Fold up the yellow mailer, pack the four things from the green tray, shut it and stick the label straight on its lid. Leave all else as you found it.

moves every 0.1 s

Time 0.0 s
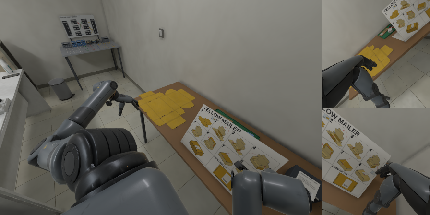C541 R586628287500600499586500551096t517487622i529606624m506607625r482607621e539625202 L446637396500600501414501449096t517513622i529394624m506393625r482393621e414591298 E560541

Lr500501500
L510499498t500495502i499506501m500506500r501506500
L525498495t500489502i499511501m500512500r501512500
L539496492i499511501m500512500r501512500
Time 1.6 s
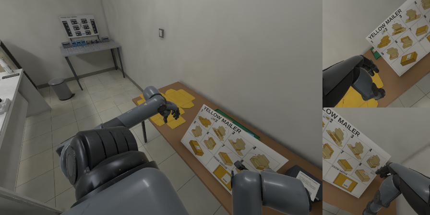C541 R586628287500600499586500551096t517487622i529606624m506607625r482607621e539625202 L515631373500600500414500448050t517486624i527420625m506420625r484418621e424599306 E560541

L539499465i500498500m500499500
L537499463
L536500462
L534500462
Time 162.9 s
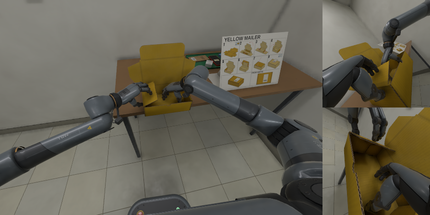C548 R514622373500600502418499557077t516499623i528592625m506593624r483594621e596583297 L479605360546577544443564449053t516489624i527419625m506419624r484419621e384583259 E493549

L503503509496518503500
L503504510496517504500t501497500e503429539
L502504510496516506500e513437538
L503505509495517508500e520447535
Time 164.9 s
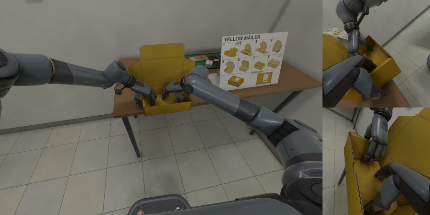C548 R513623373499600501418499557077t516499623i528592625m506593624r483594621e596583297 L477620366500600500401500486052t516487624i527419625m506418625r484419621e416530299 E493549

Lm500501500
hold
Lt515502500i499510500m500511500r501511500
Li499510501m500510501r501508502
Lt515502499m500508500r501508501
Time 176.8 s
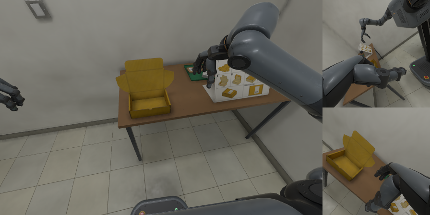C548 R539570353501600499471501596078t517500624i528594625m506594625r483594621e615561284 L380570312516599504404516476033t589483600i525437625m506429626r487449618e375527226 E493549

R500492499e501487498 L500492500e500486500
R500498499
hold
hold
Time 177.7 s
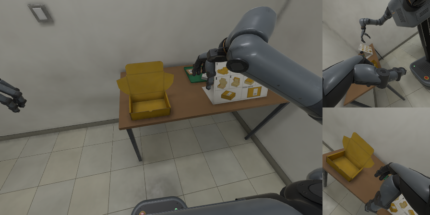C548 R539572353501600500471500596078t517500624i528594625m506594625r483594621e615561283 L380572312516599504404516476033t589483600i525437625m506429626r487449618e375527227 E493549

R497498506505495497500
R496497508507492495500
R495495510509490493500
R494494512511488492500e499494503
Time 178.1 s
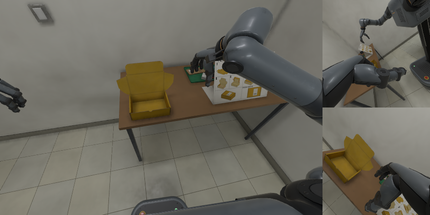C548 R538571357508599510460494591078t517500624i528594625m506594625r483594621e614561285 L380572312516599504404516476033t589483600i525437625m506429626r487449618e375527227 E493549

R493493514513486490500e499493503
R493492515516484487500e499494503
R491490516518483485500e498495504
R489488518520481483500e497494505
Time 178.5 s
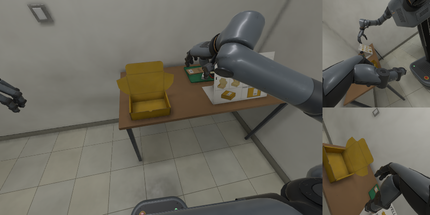C548 R535567364521591535438484577078t517500624i528594625m506594625r483594621e614558286 L380572312516599504404516476033t589483600i525437625m506429626r487449618e375527226 E493549

R487485518522479480500e498492504
R485484517524478477500e497492505
R482480516527476474500e498493504
R479477515530475471500e498492504
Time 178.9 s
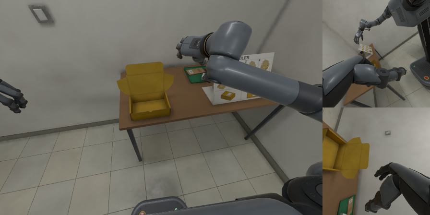C548 R529559373529563572412488546078t517500624i528594625m506594625r483594621e613556289 L380573312516599504404516476033t589483600i525437625m506429626r487449618e375527227 E493549

R476475511533475469500e498492504
R474473506535476470500e500492501
R474476500534478473500e501497499
R475479493533479476500e502500497
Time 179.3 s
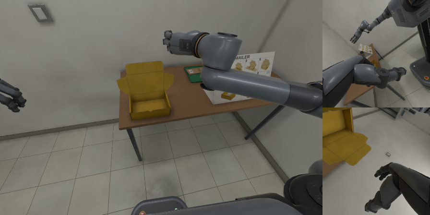C548 R517546377515508599402515513078t517500624i528594625m506594625r483594621e612552290 L380572312516599504404516476033t589483600i525437625m506429626r487449618e375527226 E493549

R477486488531481479500e504503494
R480493483528482482500 Le500498500
R481502479524482483500
R483511476521482483500e506513488
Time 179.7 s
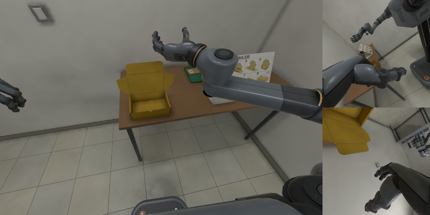C548 R507541369484466593409541499078t517500624i528594625m506594625r483594621e614555286 L380572312516599504404516476033t589483600i525437625m506429626r487449618e375527226 E493549

R486523474517482483500e507513486
R488533473515483480500e508510485
R490544473513483476500e506510486
R492555475512482471500e506508488
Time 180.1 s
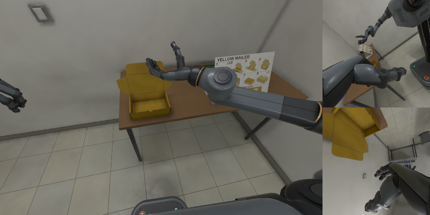C548 R500555357449457575427568490078t517500624i528594625m506594625r483594621e617559280 L380572312516599503404516476033t589483600i525437625m506429626r487449618e375527226 E493549

R494561481512480465500e503501496
R496554494513480462500e497490509
R494527503512481468500e491484519
R492502509510484477500e489479522
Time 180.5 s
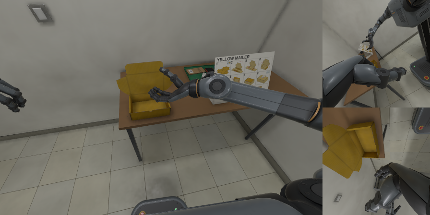C548 R496575352415479548471595491078t517500624i528594625m506594625r483594621e616557283 L380572312516599504404516476033t589483600i525437625m506429626r487449618e375527226 E493549

R492491509509487482500e489475521
R493487508508488484500e489474518 Le500502499
R496486507508488484500e488473516
R497488504509487483500e490474513
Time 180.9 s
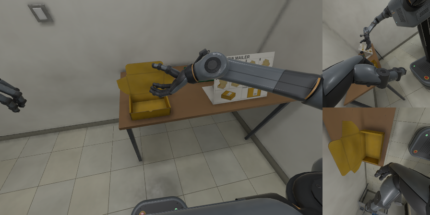C548 R493571355404497529497600501078t517500624i528594625m506594625r483594621e611546291 L380572312516599504404516476033t589483600i525437625m506429626r487449618e375527226 E493549

R499493501510485481500e489476512
R502498498510484478500e488476511
R507503495511483475500e487473509
R512509493511483472500e488475507
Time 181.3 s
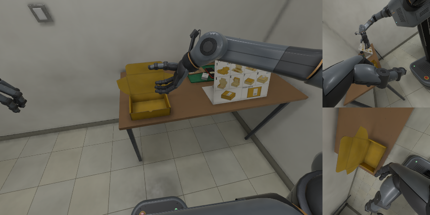C548 R494571353403525507526595520078t517500624i528594625m506594625r483594621e606536295 L380572312516599504404516476033t589483600i525437625m506429626r487449618e375527226 E493549

R518513494511483469500e487477507
R525514497511483467500e487478506
R531512500510485466500e488478504
R535509503509487466500e488479503
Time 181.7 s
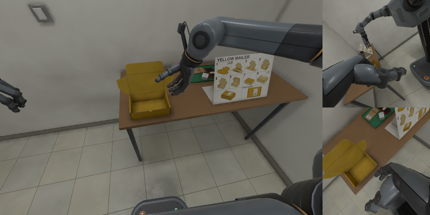C548 R505578351426566493558569544078t517500624i528594625m506594625r483594621e602526297 L380572312516599504404516476033t589483600i525437625m506429626r487449618e375527226 E493549

R537504505508489467500e489480502
R537498506507492469500e489482502
R536494506506494472500e489483501
R533491506505496474500e491485500
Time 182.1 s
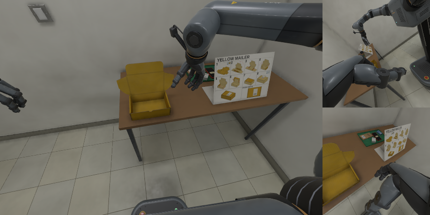C548 R523579354463593494574534558078t517500624i528594625m506594625r483594621e598518297 L380572312516599504404516476033t589483600i525437625m506429626r487449618e375527226 E493549

R529489506504498478500e491487500
R525488505503499481500e493489499
R520488504503499484500e495491499
R516490503502500488500e495493500
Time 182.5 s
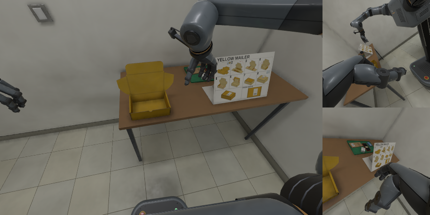C548 R535573356491600498579508561078t517500624i528594625m506594625r483594621e595513296 L380572312516599503404516476033t589483600i525437625m506429626r487449618e375527226 E493549

R511493502501500491500
R507496501501500494500
R503497500
R501499500
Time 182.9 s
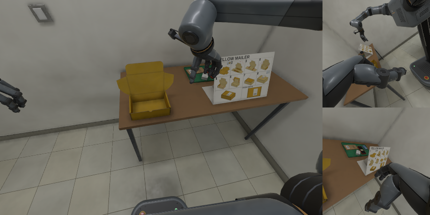C548 R539571357500600500579500561078t517500624i528594625m506594625r483594621e594512296 L380572312516599504404516476033t589483600i525437625m506429626r487449618e375527226 E493549

hold
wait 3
R499501500
hold
R500500501
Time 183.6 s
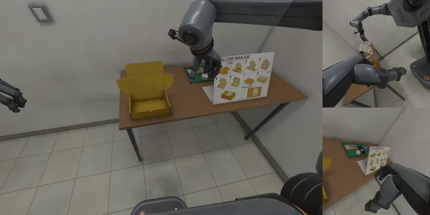C548 R538571357500600500579500561078t517500624i528594625m506594625r483594621e594512296 L380572312516599504404516476033t589483600i525437625m506429626r487449618e375527226 E493549

hold
R500500500
hold
B500500497
B500500489
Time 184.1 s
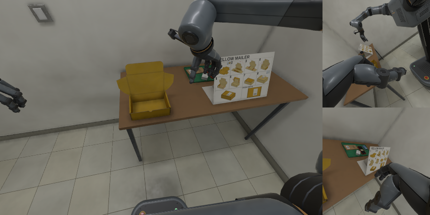C548 R538571357500600500579500561078t517500624i528594625m506594625r483594621e594512296 L380572312516599504404516476033t589483600i525437625m506429626r487449618e375527227 E493549

B500500476
R502500500 L502500501 B500500463
B500500452
L503499501 B500500444
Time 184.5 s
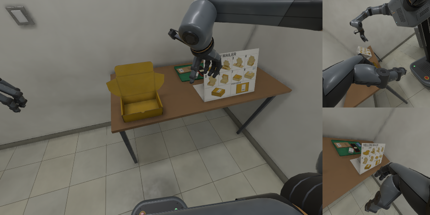C548 R539571357500600500579500561078t517500624i528594625m506594625r483594621e594512296 L380572312516599504404517476033t589483600i525437625m506429626r487449618e375527227 E493549

R502500500 B500500436
B500500430
B500500425
L501500500 B500500422
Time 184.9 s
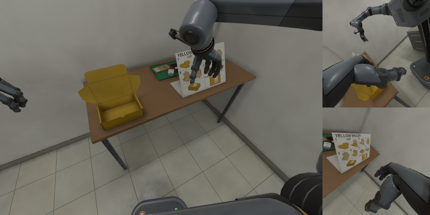C548 R539571357500600500579500561078t517500624i528594625m506594625r483594621e594512296 L381572312516599504404516476033t589483600i525437625m506429626r487449618e375527227 E493549

R501500499 B500500419
B500500420
L500499500 B500500421
B500500425
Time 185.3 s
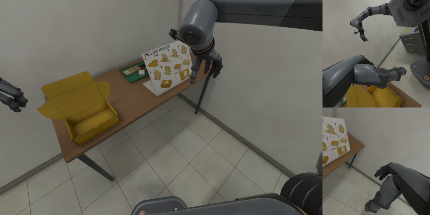C548 R539572357500600500579500561078t517500624i528594625m506594625r483594621e594512296 L381572313516599503404516476033t589483600i525437625m506429626r487449618e375527227 E493549

B500500431
L500500499 B500500439
R499500500 B500500448
L499500499 B500500457
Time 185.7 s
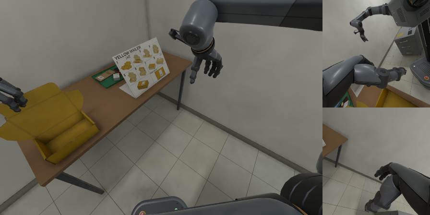C548 R539572357500600500579500561078t517500624i528594625m506594625r483594621e594512296 L381572313516599503404516476033t589483600i525437625m506429626r487449618e375527227 E493549

B500500468
L499500499 B500500480
R498499500 L499500498 B500500492
L498500498 B504500499
